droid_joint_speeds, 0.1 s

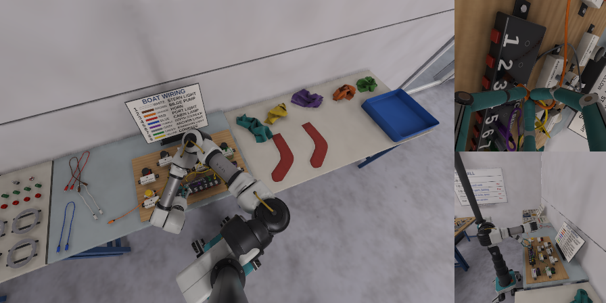R joints 89 -2 -121 113 -129 102 -27, 429 -11 67, 65 -33 -69, 58 -37 73, 6, tips 0 -12 200, 6 3 199, -9 4 199. Torso joints 450. Base. Camera 32 -41 1104, 38 -27 -89, -59 -81 0

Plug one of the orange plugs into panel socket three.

[-0.03, -0.03, -0.02, -0.03, -0.02, 0.00, 0.02, 1.00, 0.000, 0.000, 0.000, 0.000, 0.000, 0.000, 0.000, 0.000, 0.000, 0.000, 0.000, 0.000, 0.00]
